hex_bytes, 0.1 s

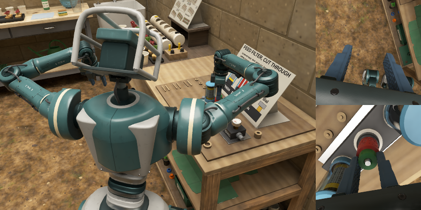R 272 692 1106, 0 100 0, -25 0 -97, 27. L -309 599 1112, 7 94 33, 98 0 -21, 51. Base. Camera 834, -2 55 83, 100 4 0

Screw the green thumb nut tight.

807803800800800800A58800800800800800800891800800800
